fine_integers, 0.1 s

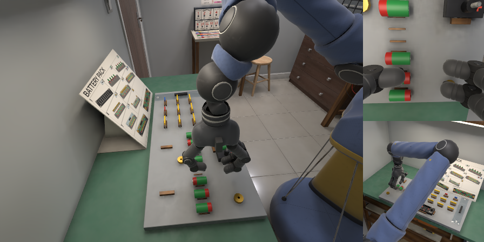R 710 -292 913, -3 5 -100, -85 53 5, 44, tips 0 -34 158, 15 32 160, -15 32 160. Base. Camera 930 -92 1332, -40 -66 -64, -83 55 -5
70957,-29223,91280,15251,-27443,-948,4361,0,-3375,15830,1517,3227,16010,-1517,3246,15986,0,0,0

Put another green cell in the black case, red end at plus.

75165,-26400,90898,14435,-29134,-1809,4372,0,-3362,15832,1517,3193,16020,-1517,3256,15977,6,3,2
